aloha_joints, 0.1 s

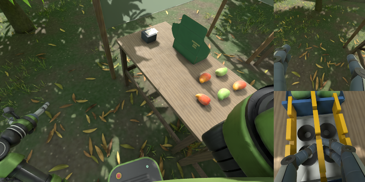R joints 83 27 77 -26 -63 163, 29 -848 100, -59 -7 -81, -22 97 7, 6, tips 0 -11 144, 12 11 146, -12 11 146. L joints 41 -10 140 55 -91 69, 471 384 245, 77 28 -57, 34 -94 0, 126, tips 0 75 145, 12 -74 147, -12 -74 147. Torso joints 665. Base. Head -16 57. Camera 99 -21 808, 53 -15 -84, -27 -96 0
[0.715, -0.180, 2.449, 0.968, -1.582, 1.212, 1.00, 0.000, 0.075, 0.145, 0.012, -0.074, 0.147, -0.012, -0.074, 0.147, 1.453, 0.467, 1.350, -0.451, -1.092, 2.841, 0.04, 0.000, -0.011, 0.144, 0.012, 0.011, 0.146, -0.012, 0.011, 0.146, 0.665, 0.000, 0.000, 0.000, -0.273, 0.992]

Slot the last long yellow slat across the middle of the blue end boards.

[0.715, -0.180, 2.449, 0.968, -1.582, 1.212, 1.00, 0.000, 0.075, 0.145, 0.012, -0.074, 0.147, -0.012, -0.074, 0.147, 1.452, 0.461, 1.313, -0.462, -1.051, 2.863, 0.00, 0.000, 0.010, 0.133, 0.012, -0.010, 0.135, -0.012, -0.008, 0.136, 0.665, 0.000, 0.000, 0.000, -0.273, 0.992]
